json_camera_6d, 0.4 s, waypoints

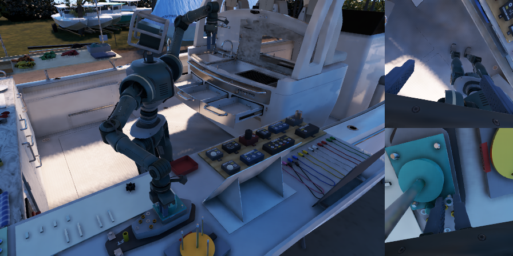R -111 322 962, 0 86 51, 56 42 -71, 15. L 116 -512 1525, 0 86 51, -31 48 -82, 110. Base. Camera 865, 0 -86 -51
{"right": {"position": [-0.111, 0.322, 0.962], "rotation": [0.828, -0.285, 0.483, 0.561, 0.418, -0.715], "gripper": 0.015}, "left": {"position": [0.116, -0.512, 1.525], "rotation": [0.951, 0.154, -0.268, -0.309, 0.481, -0.820], "gripper": 0.110}, "base": [0.000, 0.000, 0.000]}

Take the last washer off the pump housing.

{"right": {"position": [-0.152, 0.341, 0.944], "rotation": [0.853, -0.259, 0.452, 0.521, 0.430, -0.737], "gripper": 0.009}, "left": {"position": [0.116, -0.512, 1.524], "rotation": [0.951, 0.154, -0.268, -0.309, 0.481, -0.820], "gripper": 0.110}, "base": [0.000, 0.000, 0.000]}
